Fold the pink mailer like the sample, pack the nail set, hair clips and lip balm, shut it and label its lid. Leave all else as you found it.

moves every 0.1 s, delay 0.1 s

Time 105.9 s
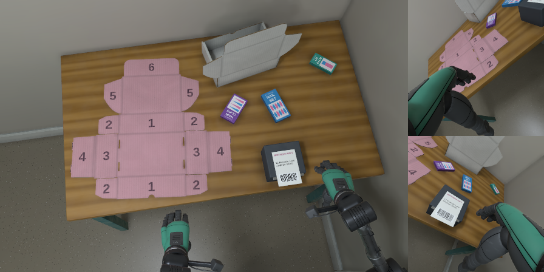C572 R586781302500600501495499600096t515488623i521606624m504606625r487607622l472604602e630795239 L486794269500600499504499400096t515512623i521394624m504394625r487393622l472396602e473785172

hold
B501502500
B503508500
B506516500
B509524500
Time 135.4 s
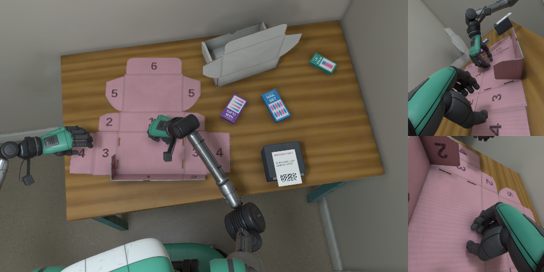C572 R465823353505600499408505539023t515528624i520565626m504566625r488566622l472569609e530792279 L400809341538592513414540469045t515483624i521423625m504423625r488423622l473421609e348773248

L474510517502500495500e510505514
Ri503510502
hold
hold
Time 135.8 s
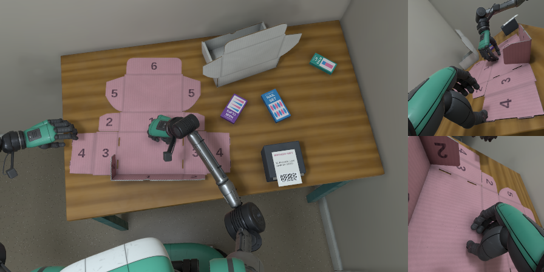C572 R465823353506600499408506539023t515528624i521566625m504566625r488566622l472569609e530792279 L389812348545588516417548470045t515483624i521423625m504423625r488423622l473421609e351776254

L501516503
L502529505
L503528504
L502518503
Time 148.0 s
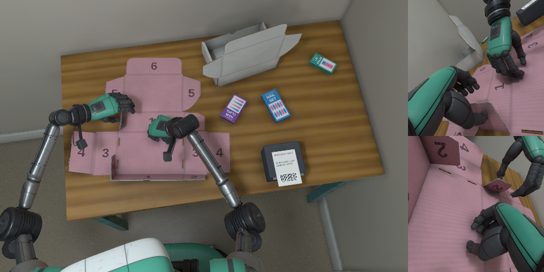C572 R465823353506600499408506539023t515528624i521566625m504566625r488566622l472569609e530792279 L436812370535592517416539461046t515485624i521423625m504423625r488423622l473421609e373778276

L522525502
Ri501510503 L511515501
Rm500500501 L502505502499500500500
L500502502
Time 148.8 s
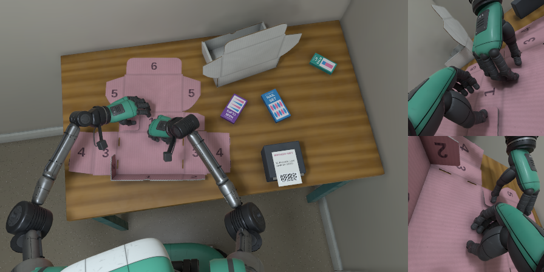C572 R465823353506600499408506539023t515528624i521566625m504566625r488566622l472569609e530792279 L446820370531594514415534461044t515482624i521423625m504423625r488423622l473421609e379779279

R512486496497502496500t500489500i502524501m500514500r500511500l500510500 L506484494495500510500t500490500i500511500m500511500r500511500l500510500
R519473492499503499500i502522500m500510500 L505483487493500514500t500493499i500503500m500501500r500505500l500504500
R527469486503505504500i500504499m500504500 L500491479493500516500t502479495i500510498m500505499r500504500l500504500
R536482475505507508500i499491498 L496499474493500516500t504466487i499517495m500509497r500502500l500503500
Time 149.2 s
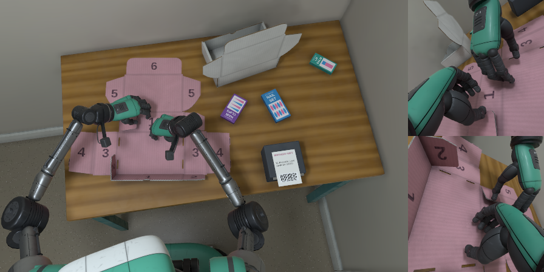C572 R471815351506600497410507543051t515518624i523589627m504578626r488577622l472578609e537793277 L447816366516598507411518458028t515473624i521431625m504429625r488431622l472429609e375773281

R542492468506508511500i498488498m500499499 L495502473492500515500t504464483i499521493m500513496l500503500
R545498466507508513500i499492499 L496507476493500513500t503477488m500510497
R546499466508508514500m500499500e539512432 L499515479494500511500t498523508i501493503m500496503
R546499465508509513500e532507427 L500517485496500507500t498525509i501493503
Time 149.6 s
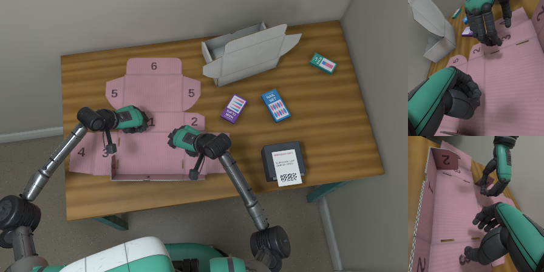C572 R486812340492599506415490552046t515517624i521578625m504577625r488577622l472579609e551798260 L444817356497600499409497458000t517447615i520441623m504441621r488434622l472431609e373771281

R545499465507509513500e524501425 L500515493
R533500475505506509500 L500514499
R515501489 L500514500
R503501499 L499511500
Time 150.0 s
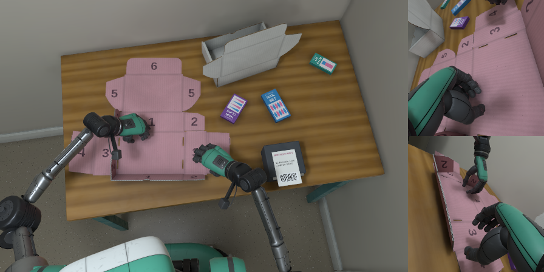C572 R503811326476595520425469559045t515516624i521577625m504577626r488577622l472579609e561799230 L444824352491599496410490458023t515472624i521434625m504434625r488434622l472431609e374773280

hold
L499505500500500501500
Lm500499500
hold
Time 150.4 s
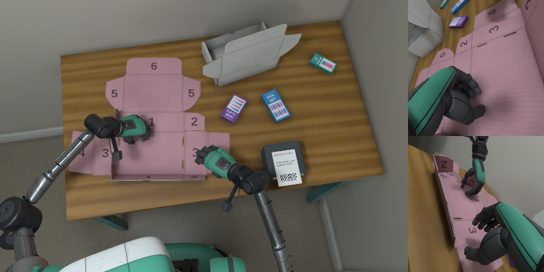C572 R504811326476595519425469559045t515516624i521577625m504577626r488577622l472579609e561799230 L444825352491600496410490458022t515472624i521435625m504435625r488434622l472431609e374773280

Lm500498500
Li500497501
R499501501500500501500 L498504500
hold
Li499497501
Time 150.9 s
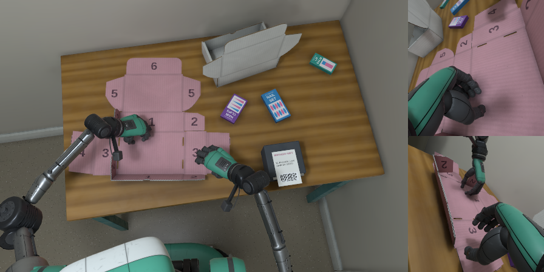C572 R503811326475595519425469559045t515516624i521577625m504577626r488577622l472579609e561800230 L444825352491600496410490458023t515472624i521436625m504434625r488434622l472431609e374773280

Lm500501500
Li499496501
L498505501
L498508501i500496501
L498511501
L497514501i500495501
L496516500i500494502m500499501
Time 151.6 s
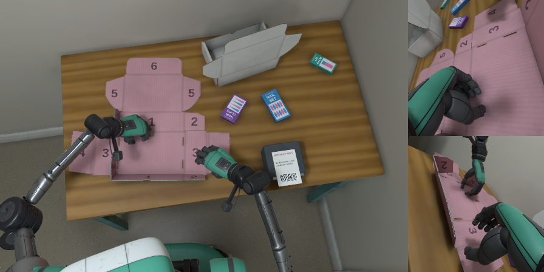C572 R503811326475595519425469559045t515516624i521577625m504577626r488577622l472579609e561799230 L444825352492600496410491458022t515472624i521437624m504435625r488434622l472431609e374773280

L495517500i500492502m500498501
L494518500i500491503m500497502
Li500490503m500496502
Lm500495502
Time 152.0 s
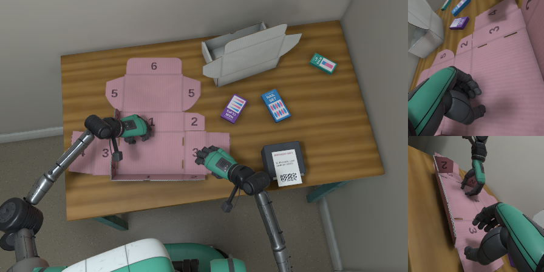C572 R504811326475595519425468558045t515516624i521577625m504577626r488577622l472579609e561800230 L445825352493600497410492458020t515472624i521438624m504437624r488434622l472431609e374773280

Li500489503
Li500488504m500494503
R499504498499502500500 L494519499i500487504
R498513484499509499500 L495520499i500487504m499494503
R493520476499514499500 L495521500i500486503m499494502
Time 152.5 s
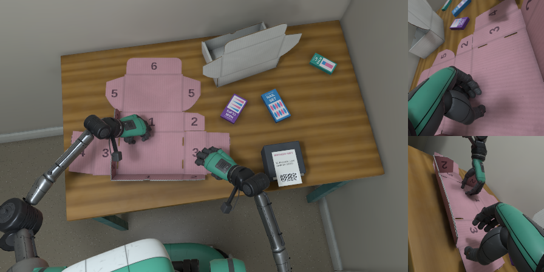C572 R503812324476595520427469561045t515516624i521577625m504577626r488577622l472579609e561800229 L445825352493600497410493458021t515472624i521438625m504436625r488434622l472431609e374773280

R481515485500512500500 Li499485503
R473507504 Li499484503m499493502
R478497527501497501500 L495522500i500484503
R485492540501491501500e495506549 Li500483503m500493503
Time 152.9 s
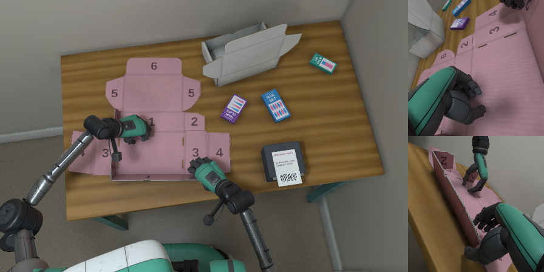C572 R495817320478595523435469569045t515516624i521577625m504576626r488577622l472579609e555802219 L445825352494600497410493458021t515472624i521437625m504435625r488434622l472431609e374773280

R485492539499486499500
R481494531497483497500t500501500 Li500482503
R476495524496482495500t500502500 Li500481503
R472497518495483493500t500503500
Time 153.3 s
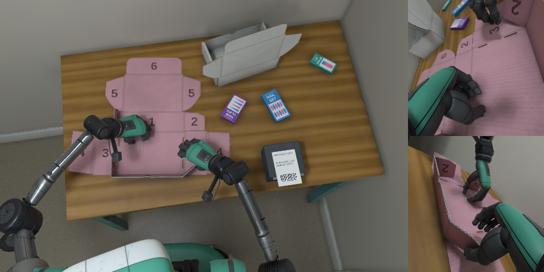C572 R487813334477596515419473552047t515515624i521577625m504577626r488577622l472579609e553802247 L444825352493600497410493458022t515472624i521437625m504435625r488434622l472431609e374773280

R469500511495485490500 Li499480503m500493503
R466502506494487488500t500503500 Li499479503
R465506500494490486500t500503500
R465510493494493485500 Li499478503
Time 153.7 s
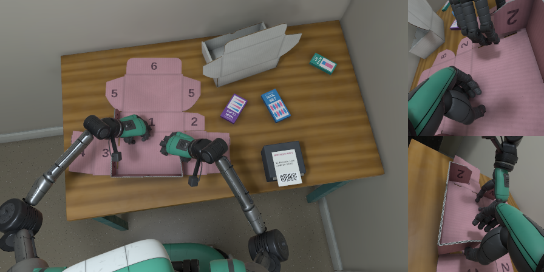C572 R474814336493600503407492537045t515516624i521577625m504576626r488577622l472579609e545798265 L444825352493600497410493458022t515472624i521437625m504435625r488434622l472431609e374773280

R466515482494497486500t501503500
R471516477496499489500 Li499477503m500493503
R483511486498500495500
Li499476502m500493503
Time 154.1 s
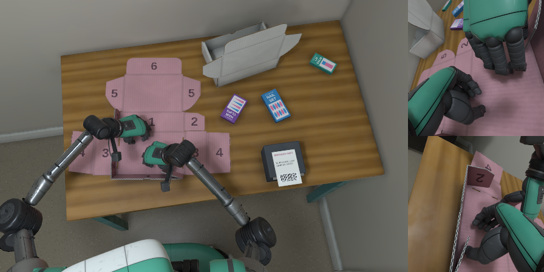C572 R463819328509600498406509534043t514518624i521577625m504577626r488577622l472579609e538798269 L444825352494600497409493458022t515472624i521437625m504434625r488434622l472431609e374773280

R500502503 Li499476502
Rt501500500
Li499476502
Rt502499500 Li499475502
R500503504
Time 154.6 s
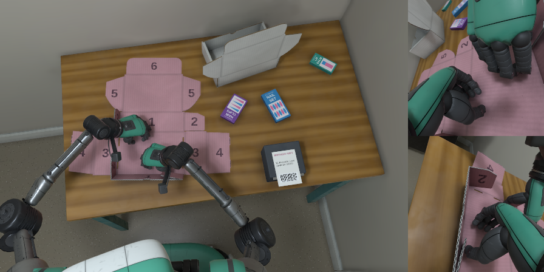C572 R463819327508600497406509534043t515519624i521577625m504577626r488577622l472579609e538799269 L444825352493600498409493458023t515472624i521436625m504434625r488434622l472431609e374773280

R501503506 Li499475502
Rt501499500
R500502504 Li499474502
Rt500498501
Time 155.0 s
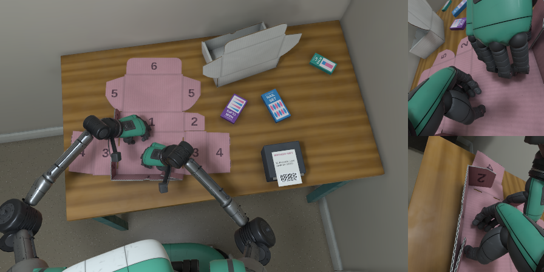C572 R463819328508600497406509534043t516518624i521577625m504577626r488577622l472579609e538798269 L444825352493600498409493458023t515472624i521436625m504433625r488434622l472431609e374773280

Lm500495503
hold
R503498507500500501500t500499500
R511486519502500507500
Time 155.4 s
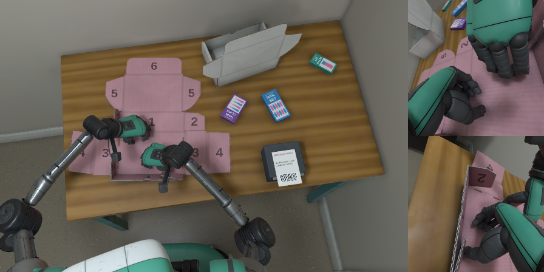C572 R463819328508600497406509534045t515517625i521577625m504577626r488577622l472579609e538798269 L444825352493600498409493458023t515472624i521436625m504433625r488434622l472431609e374773280

R521475529504500512500 Li498473502
R529471528504500515500t500500499
R535473519504500515500t500501499e518500489
R541481504504500512500 Lm499495503
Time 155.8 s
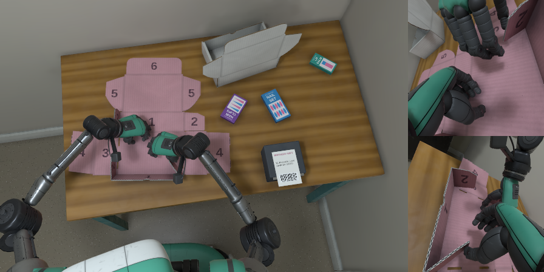C572 R472808337491600503406490534045t515516625i521577625m504577626r488577622l472579609e545797267 L444825352494600498409493458023t515472624i521434625m504434625r488434622l472431609e374773280

R546490494503501509500 Li499475502
R548497494502500509500
R547502501502500509500
R545508514502500508500 Li500475502m500496503
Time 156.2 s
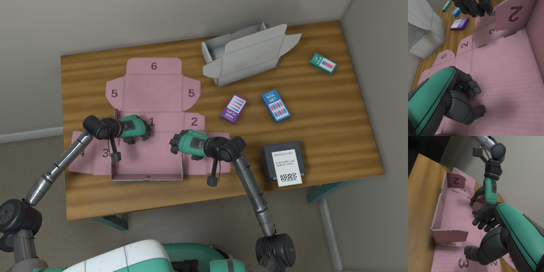C572 R491803334476597509409474533045t515517624i521577625m504577626r488577622l472579609e556798255 L444825352494600498409493458024t515472624i520434625m504434626r488434622l472431609e374773280

R544514524502500508500
R543516529502500508500
R543516529502500508500
R543516529502500508500 Li500475501
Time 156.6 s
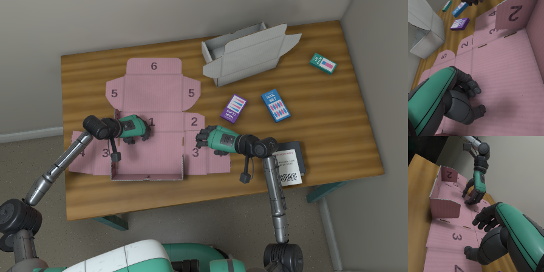C572 R509807343464592514413462532045t515517624i521577625m504577626r488577622l472579609e558797254 L444825352494600498409493458023t515472624i521434626m504434626r488434622l472431609e374773280

R537514526502500508500 L497522500m500496502
R521509516
R506505507 Li501475502m499496502
hold
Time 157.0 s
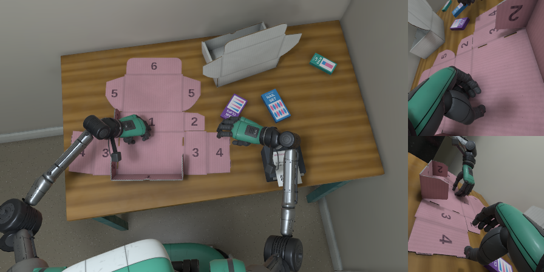C572 R522811350456588516417453530045t515517624i521577625m504576626r488577622l472579609e557795258 L444825352493600498409493458023t515472624i521434625m504434625r488434622l472431609e373773280

hold
R500502503 L497522500
hold
R498512504 L497522500
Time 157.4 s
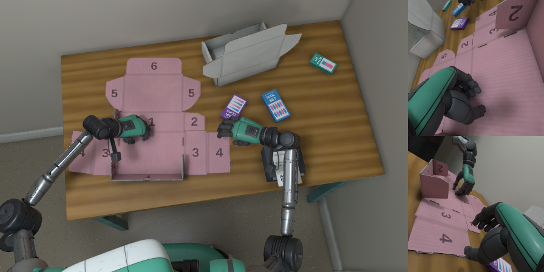C572 R521811350456589516417454530045t515517624i521577625m504577626r488577622l472579609e558795258 L444825352494600498409493458024t515472624i521434626m504434626r488434622l472431609e373773280

R495525504 Li501476501
R495528503 Lm500497501
R497521503
R499513503500500500500 Li500477502
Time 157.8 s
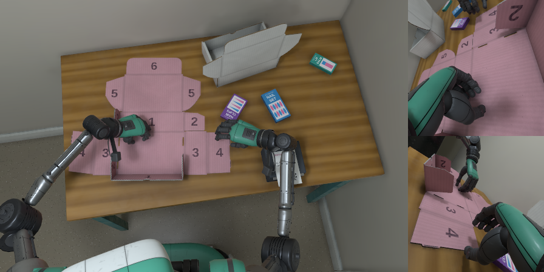C572 R520819350456589516417454530045t515517624i521577625m504577626r488577622l472579609e556797258 L444825352494600498409493458024t515472624i521433625m504434625r488434622l472431609e373773280

hold
Lm499498502
hold
Rt499499501 Li500478502
R499503503
R498502503t499498501 Li500478502
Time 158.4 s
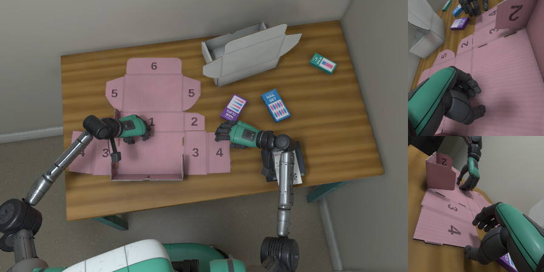C572 R520820350456589516417454530044t515518624i521577625m504577626r488577622l472579609e555797257 L444825352494600498409493458024t515472624i521434625m504434625r488434622l472431609e374773280

R496502503 Li500479503
R492502503 Lm500498502
R490503503
R490503503 Li500479502
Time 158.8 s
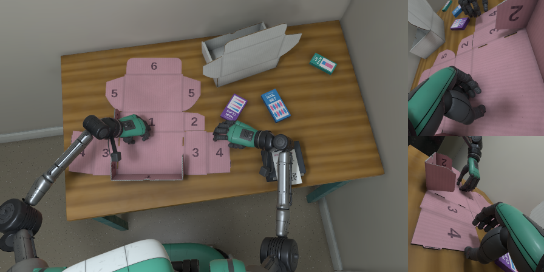C572 R518820350457589516417454530047t514515625i521577625m504577626r488577622l472579609e555797257 L444825352494600498410493458023t515472624i521434626m504434626r488434622l472431609e374773280

R492504503 Lm500498501
Rt502505500
Rt503508500
Rt504509499
Rt504511499 Lm500498500
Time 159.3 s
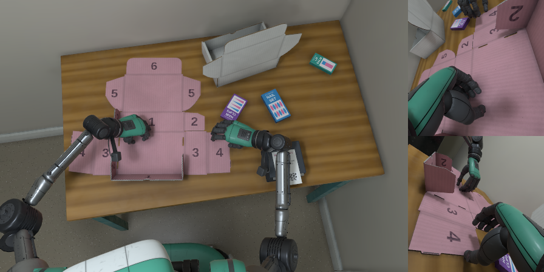C572 R517820351458589516416454530051t513511624i521577625m504577626r488577622l472579609e554798257 L444825352494600498410493458023t515472624i521435626m504434626r488434622l472431609e374773280

R496504503t505512499
R496502503t505513499
R496500503t505514499 Li501478501
R495497503t506515499
R495493503t506517499
R494490502t506518498
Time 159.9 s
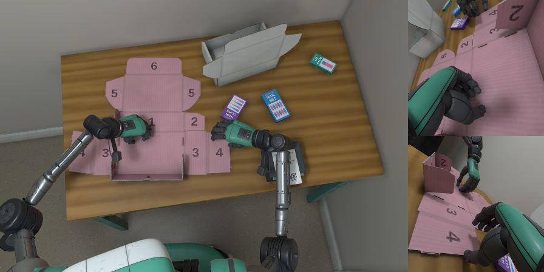C572 R516818351457589516416454530051t513510624i521577625m504577626r488577622l472579609e554797257 L444825352493600497410493458023t515472624i521435624m504434625r488434622l472431609e374774280

R492487502t506519498
R490485502t507520498 L496521499i500477503
R486484503t507521498 L496522499m500499502
R483484503t507522497
